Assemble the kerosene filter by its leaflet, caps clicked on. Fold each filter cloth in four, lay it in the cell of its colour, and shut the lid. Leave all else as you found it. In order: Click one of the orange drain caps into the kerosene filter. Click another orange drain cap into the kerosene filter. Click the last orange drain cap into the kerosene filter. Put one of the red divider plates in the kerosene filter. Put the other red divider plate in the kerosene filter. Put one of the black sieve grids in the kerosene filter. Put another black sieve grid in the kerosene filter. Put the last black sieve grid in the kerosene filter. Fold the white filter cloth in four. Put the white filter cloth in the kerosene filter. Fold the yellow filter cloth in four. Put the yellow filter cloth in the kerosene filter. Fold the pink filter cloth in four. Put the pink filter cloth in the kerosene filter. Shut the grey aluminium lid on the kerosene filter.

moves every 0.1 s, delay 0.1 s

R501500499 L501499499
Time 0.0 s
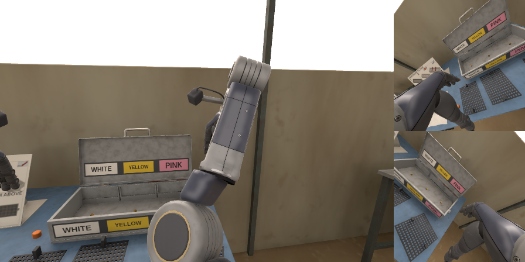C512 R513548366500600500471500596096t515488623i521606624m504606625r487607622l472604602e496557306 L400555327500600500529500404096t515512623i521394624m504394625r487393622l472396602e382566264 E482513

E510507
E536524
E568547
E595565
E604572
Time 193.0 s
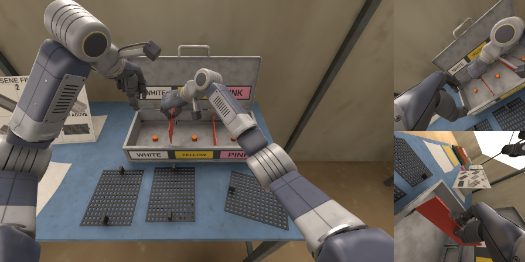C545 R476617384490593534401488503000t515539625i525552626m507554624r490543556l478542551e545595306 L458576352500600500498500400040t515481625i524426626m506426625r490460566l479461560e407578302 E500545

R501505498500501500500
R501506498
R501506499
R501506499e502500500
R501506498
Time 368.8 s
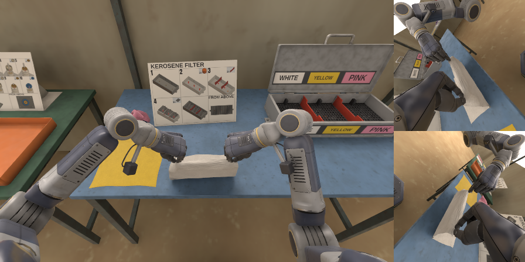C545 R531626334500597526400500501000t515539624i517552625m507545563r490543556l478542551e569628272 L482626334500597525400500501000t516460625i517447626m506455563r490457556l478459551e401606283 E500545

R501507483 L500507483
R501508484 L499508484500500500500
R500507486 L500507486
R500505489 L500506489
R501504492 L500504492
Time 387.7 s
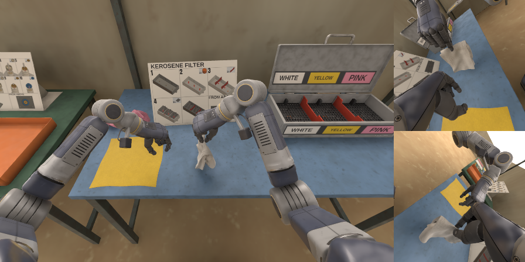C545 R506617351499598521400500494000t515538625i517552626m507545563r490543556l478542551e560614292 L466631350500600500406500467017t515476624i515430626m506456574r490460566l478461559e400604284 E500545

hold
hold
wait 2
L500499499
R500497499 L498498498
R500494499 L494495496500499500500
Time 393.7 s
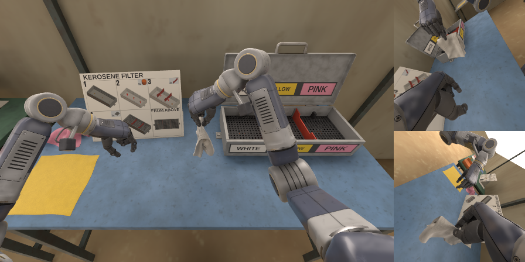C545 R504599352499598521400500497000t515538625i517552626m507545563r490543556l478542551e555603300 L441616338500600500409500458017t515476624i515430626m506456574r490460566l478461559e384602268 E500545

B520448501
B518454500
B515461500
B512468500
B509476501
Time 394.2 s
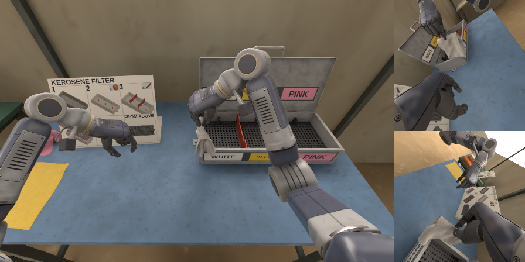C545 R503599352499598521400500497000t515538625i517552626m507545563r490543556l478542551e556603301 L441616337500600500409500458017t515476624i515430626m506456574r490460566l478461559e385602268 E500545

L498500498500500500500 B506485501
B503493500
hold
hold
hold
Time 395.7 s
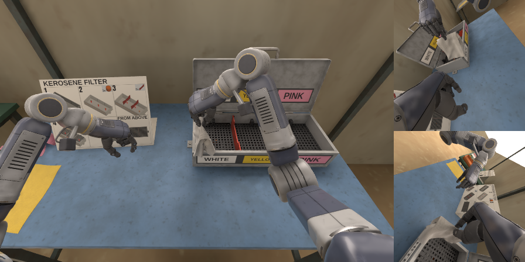C545 R504599352499598521400500497000t515538625i517552626m507545563r490543556l478542551e559603302 L441616338500600500409500458017t515476624i515430626m506456574r490460566l478461559e388602269 E500545

hold
hold
hold
hold
hold
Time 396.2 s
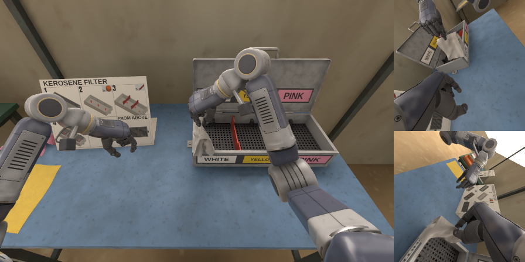C545 R504599352499598521400500497000t515538625i517552626m507545563r490543556l478542551e559603302 L441616338500600500409500458017t515476624i515430626m506456574r490460566l478461559e388602269 E500545

hold
hold
hold
hold
hold
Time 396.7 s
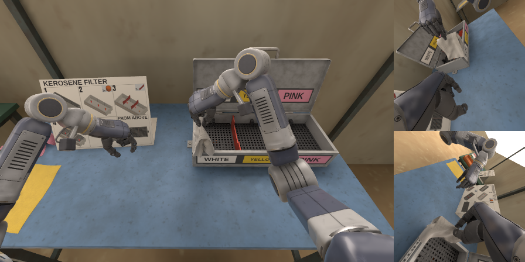C545 R504599352499598521400500497000t515538625i517552626m507545563r490543556l478542551e559603302 L441616338500600500409500458017t515476624i515430626m506456574r490460566l478461559e388602269 E500545

hold
hold
hold
hold
hold
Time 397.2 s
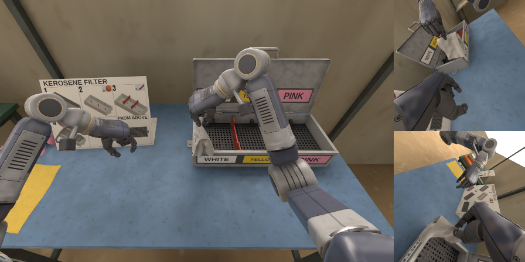C545 R504599352499598521400500497000t515538625i517552626m507545563r490543556l478542551e559603302 L441616338500600500409500458017t515476624i515430626m506456574r490460566l478461559e388602269 E500545

hold
hold
hold
hold
R499500500
R497500502
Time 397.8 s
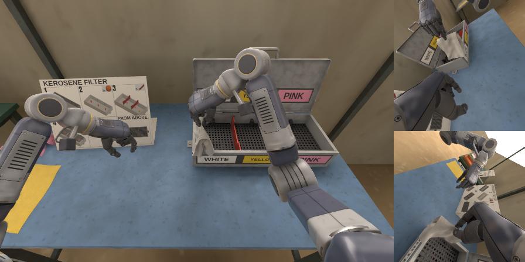C545 R504599352499598521400500497000t515538625i517552626m507545563r490543556l478542551e559603302 L441616338500600500409500458017t515476624i515430626m506456574r490460566l478461559e388602269 E500545

R494500505
R491500507500501500500
R487501510
R485501513501501500500
R483501514501502500500
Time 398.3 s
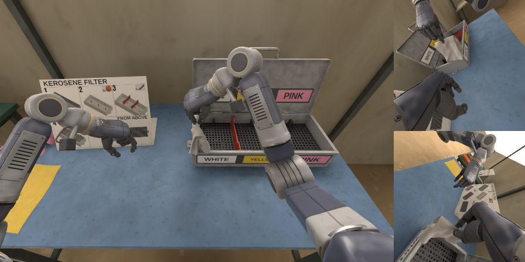C545 R499599356500598520400500498000t515538625i517552626m507545563r490543556l478542551e556600303 L441616338500600500409500458017t515476624i515430626m506456574r490460566l478461559e388602269 E500545

R483502514
R483502515500501501500
R484502515500501501500
R486503514501501501500
R488505514501501501500
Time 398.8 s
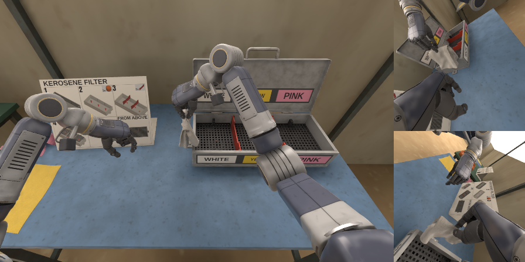C545 R490601365500598520400500501000t515538625i517552626m507545563r490543556l478542551e550595306 L441616338500600500409500458017t515476624i515430626m506456574r490460566l478461559e388602269 E500545

R492507515501501502500
R496510515500500503500
R500512514500499504500
R504512513501499505500
R509513511501500505500
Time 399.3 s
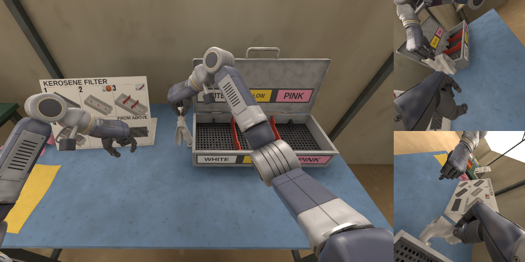C545 R486606373496598520400496501000t515538625i517552626m507545563r490543556l478542551e547592307 L441616338500600500409500458017t515476624i515430626m506456574r490460566l478461559e388602269 E500545

R513513508500500504500
R516512505500499504500
R519511502500499505500
R522510501500499505500
R523509499500499504500
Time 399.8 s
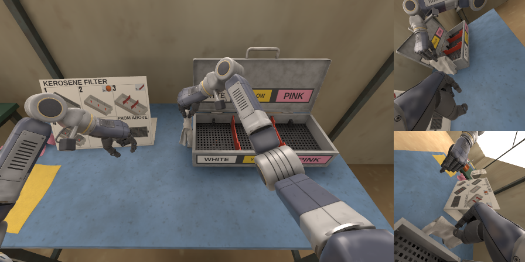C545 R492613378487597521401487500000t515538625i517552626m507545563r490543556l478542551e550596305 L441616338500600500409500458017t515476624i515430626m506456574r490460566l478461559e388602269 E500545

R523509499500499504500
R523510499500499504500
R522511499499499503500
R522513499499500503500
R520514499498500503500
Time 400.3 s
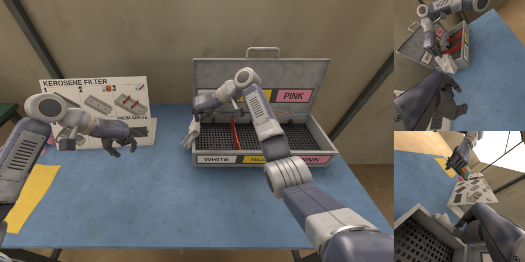C545 R504619378480596520402480498000t515538625i517552626m507545563r490543556l478542551e556601302 L441616338500600500409500458017t515476624i515430626m506456574r490460566l478461559e388602269 E500545

R520514499498499503500
R519514499498499502500
R519515499497500502500
R519516499497500501500
R520516499497500501500
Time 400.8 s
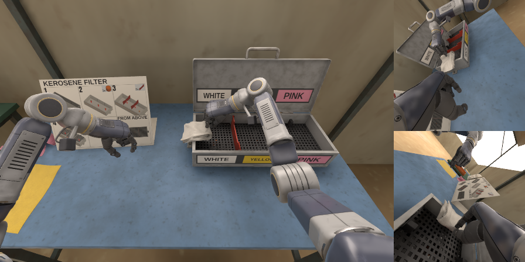C545 R514627378475595516403475498000t515538625i517552626m507545563r490543556l478542551e560604300 L441616338500600500409500458017t515476624i515430626m506456574r490460566l478461559e388602269 E500545

R519514499497500500500
R519513499497500498500
R519513499497500497500
R518513499498500497500
R515510500498500498500
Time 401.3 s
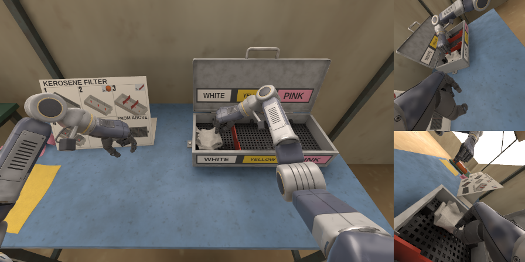C545 R525635377476597510403476500000t515538625i517552626m507545563r490543556l478542551e563603301 L441616338500600500409500458017t515476624i515430626m506456574r490460566l478461559e387602269 E500545

R513508500498500498500
R509505499
R505503498499500499500
R503501498
hold
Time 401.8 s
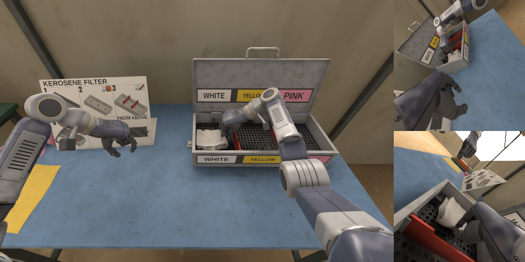C545 R530640377479597507402479500000t515538625i517552626m507545563r490543556l478542551e565601302 L441616338500600500409500458017t515476624i515430626m506456574r490460566l478461559e387602269 E500545

hold
hold
R500499499500501498500t503525489i505475488m500500501r500500501
R500499500500501496500t502512495i502489495m500499505r500499504l500499501
Rt500497499i499508500m500498508r500498509l500499505
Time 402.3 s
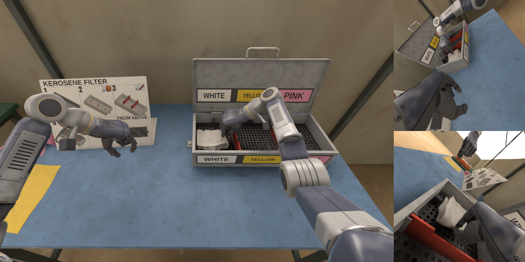C545 R531640377481598507402481501000t515538625i516553626m507545564r490543556l478542551e565601302 L441616338500600500409500458017t515476624i515430626m506456574r490460566l478461559e387602269 E500545

Rt500491500i498513500m500500506r500499506l501498505
R501499499t500490500i498512499m499500506
Rt500493500i499507499m500499503r500500502l500500502
R500497499501500498500t500498500i500501500m500500502l500500502
R500495499501500497500m500500501
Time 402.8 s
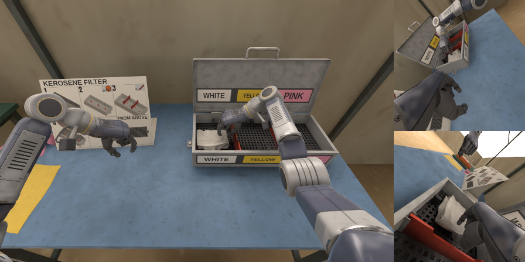C545 R531640378483598507401483501010t515529624i515565625m506543573r490541564l478540557e565600302 L441616338500600500409500458017t515476624i515430626m506456574r490460566l478461559e387602269 E500545

R500494498500500498500r500499501l500500502
R501494498r500499501
R501495499500500499500
R501494499500501499500l501499501
R500490497500501498500
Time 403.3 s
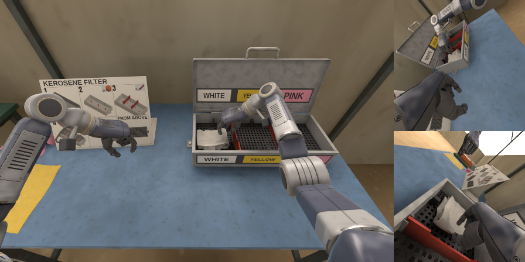C545 R531637378486599507401486501010t515529624i515565626m506543574r490540566l478540559e565600302 L441616338500600500409500458017t515476624i515430626m506456574r490460566l478461559e387602269 E500545

R501486496500502498500
R501482495500503498500
R501479493500504498500e507501498
R502478489500505498500
R503478487500505499500
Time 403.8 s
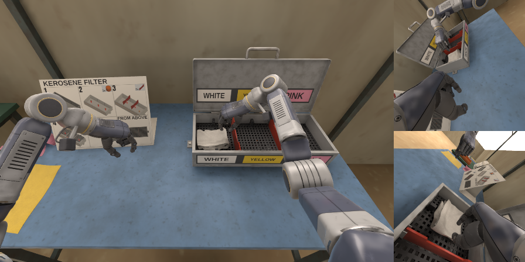C545 R531628376491599508401490507010t515529624i515565626m506543574r490540566l479539560e567601301 L441616338500600500409500458017t515476624i515430626m506456574r490460566l478461559e388602269 E500545

R503479486500505500500
R503481485500506500500
R503484486500505500500
R503488489499504500500
R502491493
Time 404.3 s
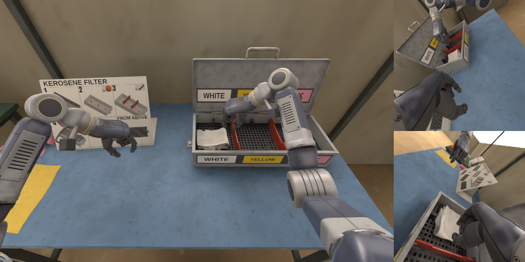C545 R533618369492599509402491517010t515529624i515565626m506543574r490540566l479539560e570606297 L441616338500600500409500458017t515476624i515430626m506456574r490460566l478461559e387602269 E500545

R501495495500501500500
R501497497
hold
hold
hold
B500502500
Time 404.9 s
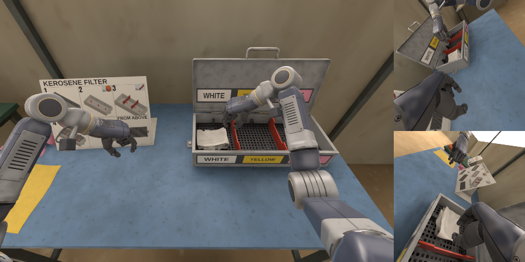C545 R533616367493599509402491519010t515529624i515565626m506543574r490540566l479539560e570606296 L441616338500600500409500458017t515476624i515430626m506456574r490460566l478461559e387602269 E500545

B499506500
B498513500
B497520500
R497499498 B496526500
B494532500
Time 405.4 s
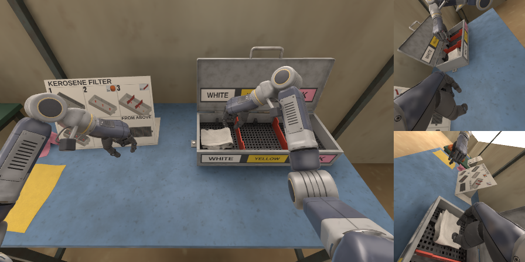C545 R533616367492599509402491519010t515529624i515564626m506543574r490540566l479539560e571606297 L441616338499600500409500458017t515476624i515430626m506456574r490460566l478461559e388602269 E500545

B494538500
B493543500
B492548500
B491553500
B491557500
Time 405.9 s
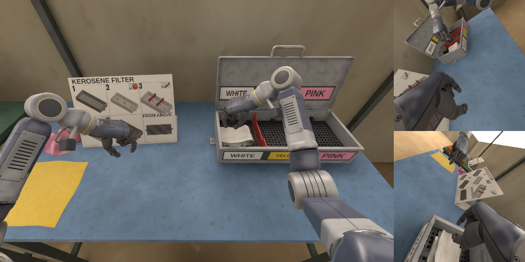C545 R533616367492599509402491519010t515529624i515564626m506543574r490540566l479539560e573606297 L441616338500600500409500458017t515476624i515430626m506456574r490460566l478461559e390602269 E500545

B491560500
B490563500
B489566500
B489568500
B489569500
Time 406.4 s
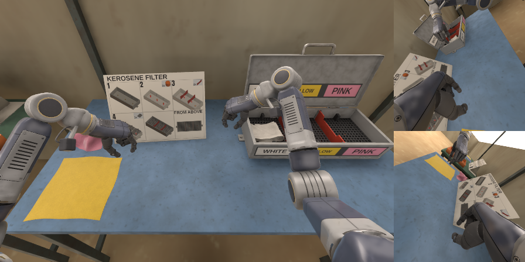C545 R533616367493599509402491519010t515529624i515564626m506543574r490540566l479539560e574606297 L441616338500600500409500458017t515476624i515430626m506456574r490460566l478461559e391602269 E500545

B489569500
B489569500
B489568500
B489567499
B490565499
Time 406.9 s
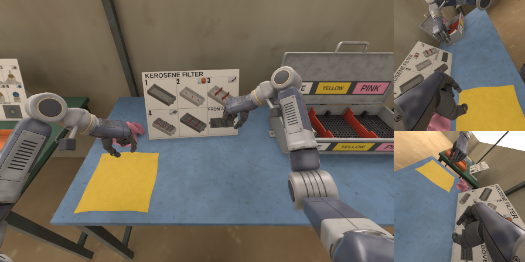C545 R533616367493599509402491519010t515529624i515564626m506543574r490540566l479539560e574606297 L441616338500600500409500458017t515476624i515430626m506456574r490460566l478461559e391602269 E500545

B490562500
B490559501
B491555500
B492551500
B493546500
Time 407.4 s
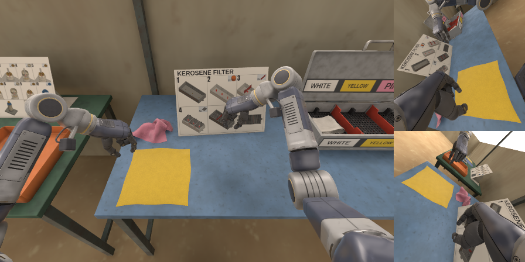C545 R533616367493599509402491519010t515529624i515564626m506543574r490540566l479539560e574606297 L441616338500600500409500458017t515476624i515430626m506456574r490460566l478461559e391602269 E500545

B494541500
B494535500
B495529500
B496523500
B498516500
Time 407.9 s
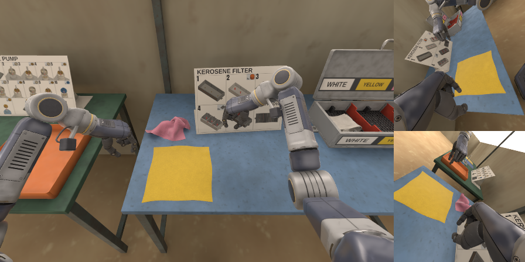C545 R534616367493599509402491519010t515529624i515564626m506543574r490540566l479539560e572606297 L442616338500600500409500458017t515476624i515430626m506456574r490460566l478461559e390602269 E500545

B498510500
hold
hold
Ri500501500 Lt500499500i500501500
R499501499t500498500i500502500 L502500500500501500500t500496499i500504499
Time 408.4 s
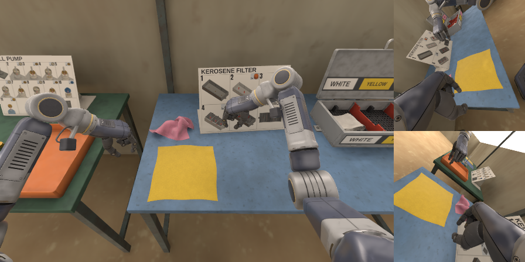C545 R533616367493599509402491519010t515529624i515565626m506543574r490540566l479539560e570606297 L441616338500600500409500459017t515476624i515430626m506456574r490460566l478461559e388602269 E500545

R497502499500499500500 L502502503t501488497i501512497m500500498r500499498l501500498
R495505500499499499500 L504505506500503500500t500496499i500504499m499500500r500499500l501500500
R493507500499498499500 L508507509500505500500t501491498i501509498m500500498r500500498l500500499
R490510500499497499500 L511510512500506500500t500502501i500498501m500500501r500500501l500500501
R488512501499497499500 L513512514500506500500t500495499i500505499m500500498r500500498l500500499
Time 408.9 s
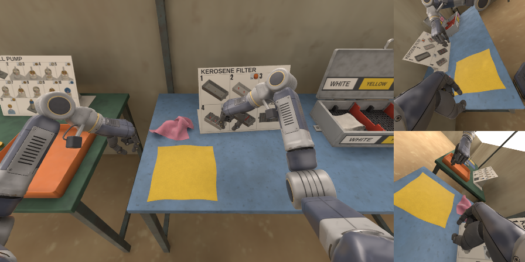C545 R531619368493600507402492516013t515527624i515566626m506543574r490540566l479539560e569606297 L444619341500600500407500464002t516466622i516440623m506457572r490460565l479461559e389602272 E500545

R487513501499497499500 L513513516501507500500t499507502i499493502m500500502r500500501l500500501
R487514501499497498500 L513513517501508500500
R487514501499497498500 L514512516500508500500
R487513501499497499500 L514512516500507500500
R487513501499496499500 L514513517501507500500
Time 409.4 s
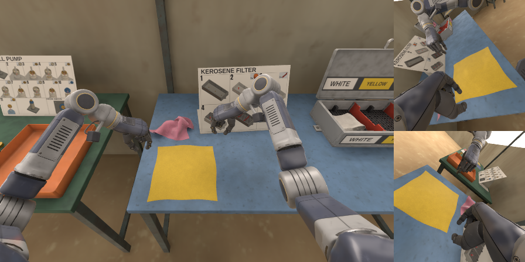C545 R523627369496600504401496511013t515527624i515566626m506543574r490540566l479539560e565606298 L451626350500600500403500477012t515472624i515434625m506457574r490460566l478461559e395601281 E500545

R487514501499496498500 L513513517501508500500
R487514501499497498500 L513512516500508500500
R488513501499497499500 L514512516500507500500
R489513501499497499500 L513513516501507500500
R490514502499498499500 L512513516501507501500e517491519
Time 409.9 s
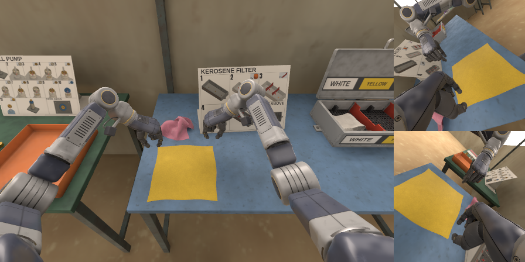C545 R516635370499600501400499504013t515527624i515566626m506543574r490540566l479539560e560604300 L459634360500600499400500491012t515473624i515434625m506456574r490460566l478461559e403599291 E500545

R492516502499498499500 L510514516501506501500e517491518
R495517502 L508515516500504500500e519493516
R496517502500499500500 L506517515500503500500
R498517502 L504518514
R499517502 L502519511
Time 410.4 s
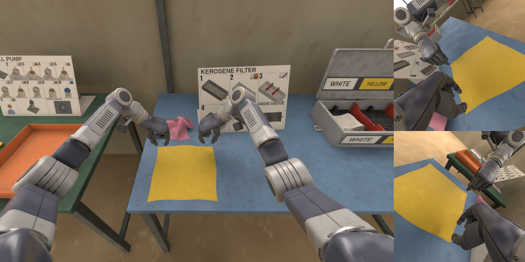C545 R513644372500600500400500501013t515527624i515566626m506543574r490540566l479539560e556603301 L463642368500600499400500500012t515473624i515434625m506456574r490460566l478461559e413595300 E500545

R500516501 L500519509501500500500
R500514500 L500517506
R500512500 L501514502
R500508499 L501510500
R501503499 L500506500
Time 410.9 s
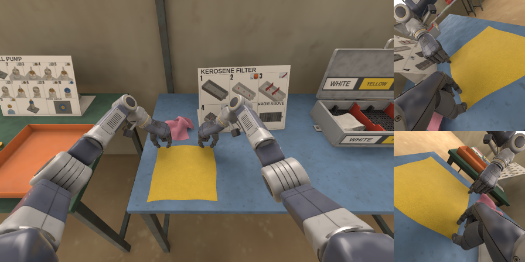C545 R512653373500600500400500501013t515527624i515566626m506543574r490540566l479539560e554603302 L463652373500600500400500501012t515473624i515434625m506456574r490460566l478461559e420595303 E500545

hold
Li499499500
R500502499
Ri499501500
hold
Rt500505500i500496500 Lt500495500i500503500
R500501498i500495500 L501501499i500504500
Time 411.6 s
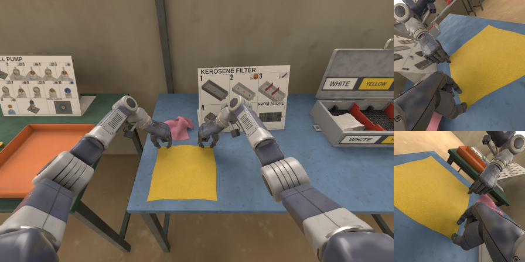C545 R512653374500600500400500501013t515527624i515566625m506543574r490540566l479539560e554602302 L463653374500600500400500501012t515473624i515434625m506456574r490460566l478461559e421596303 E500545

R499502498t500505500i501495500 L502501499t500495500i500504500
R498502498t500505500i501494500 L502501498t500495500i500505500
R497501498t500505500i501495500 L502501498t500495500i500504500
R497502498t500505500i500494500 L502501498t500495500i500505500
R497502498t500506500i500494500 L502501498t500495500i501505500
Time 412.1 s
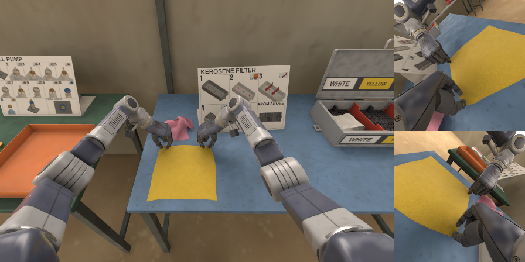C545 R511653374500600500400500501003t515533625i516559626m506543574r490540566l479539560e554602302 L464653374500600500400500501002t515465625i515440626m506457574r490460566l478461559e421596303 E500545

R497502498t500506500i500493500 L502501498t500495500i501505500
R498502498t500508499i501492498 L502501499t500495500i501506500
R498502498t500503499i501491498 L503502499t500494500i500506500
R497502498t501509498i501493498 L503502498t500491499i501507499
Rt502520493i503485493m500500497r500500498l500500498 Lt500496499i501508498
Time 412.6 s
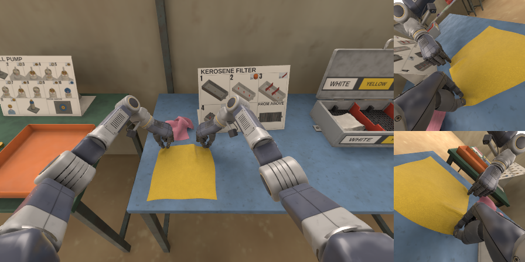C545 R510653374500600500400500501000t514537625i517549625m506543574r490540566l479539560e553602302 L466653374500600501400500501000t515462626i516444627m506457574r490460566l478461559e422596304 E500545

Rt504529489i505477488r500500497 Lt501490497i502510497m500500499
Rt504529488i505475487m500500497r500500497l501500497 Lt502481493i503519493m500500497r500500498l501500498
Rm500500497r500500497 Lt503471487i505527487r500500497
Rm500500497r500500497l501501497 Lt504470486i503527486m500500497l501500497
Rm500500497r500500497 Lt506472489i502524487m500500497r500500497
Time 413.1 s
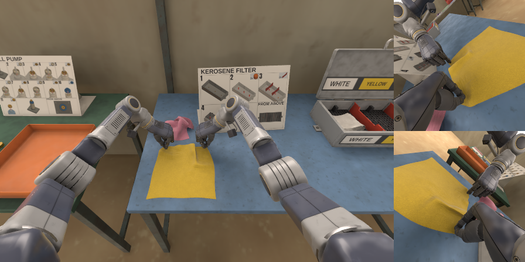C545 R509653374500600500400500501000t512541624i517548625m506544569r490540562l479539556e553602302 L466653374500600500400500501000t510455623i519454624m506456572r490460564l479461558e422596303 E500545

Ri505475486m500500497r500500497l500500498 Lt509479492i503517490m500500497r500500497l501500498
Rm500500497r500500497l500500498 Lm500500497r500500497l500500498
Rm500500497l500500498 Lm500500497r500500497l500500498
Rm500500497r499501498l500501498 Lt509480491l500500498
Rm500501498 Lm500500497r500499497l500499498
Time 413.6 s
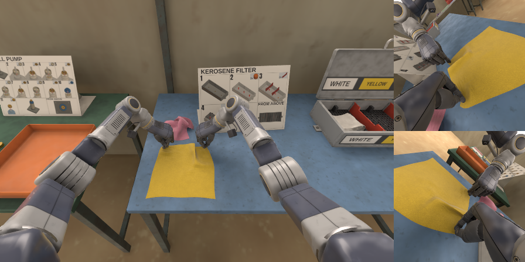C545 R509653373500600500400500501000t511541624i517548624m506544565r491540558l479540553e553602302 L466654374500600500400500501000t508449622i519461621m506454570r490460560l479461554e422596303 E500545

R501499498l500501499 L500497499l500499498
R502496497m500501499r500502499l500501499 L499494498m500500497
R503493497 L499492497m500500497r499499499l500499499
R502492496t507527488l500501499 L499491496m500500497l500499499
R502491496r500501499 L499491496r499499499l500499499
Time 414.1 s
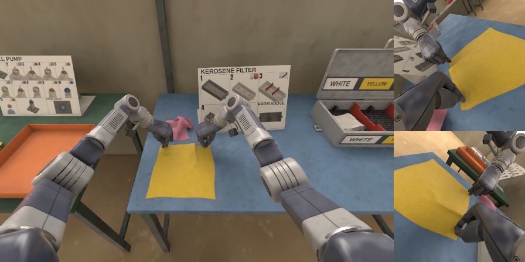C545 R510651373500600500400500501000t511541624i517548624m506545563r490542556l478541551e554603302 L466651373500600500400500501000t508448622i519461621m506453568r490459557l478459552e421596303 E500545

R502491497 L499492497r500499499l500499499
R502493498t507525490i504480490 L499494498m500501498r500498499
R501497498l500500501 Lt507507503i498489505r500499500l500500501
Rt507524490m500500501 Lt507508503m500503501r500501504l501502504
Rt505514494i503489495m500501498r499501499l500501499 Lt507498500i500499500m500503500r500501503l501501502
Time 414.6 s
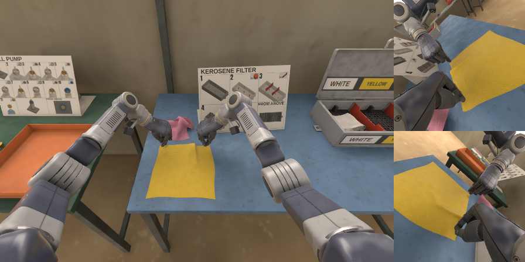C545 R511648372500600500400500501000t511542624i517549625m506545563r490543556l478542551e555603301 L465648372500600500400500501000t508450622i518458622m506453566r490457556l478458551e419596302 E500545

Rt504506497i501496498r500501498l500501498 Lt507502501i500496501m500501498r500499500l500500499
Rt503502499i500499500m500500501r500500501l501500500 Lm500501499r500500499l500500499
Rt502503499i498498499m500499504r500499503l501498503 Lt506502501i500495502r500500501l501500501
R500499499t501501499i500499500m500499504r500500503l501498502 L501499499500501500500t506505502i501492503m500501501
R499499500500501500500t501491500i499509501m500499505r500500503l501498503 L502499500500502500500t504515503i500482505m500500502r500502503l500500503
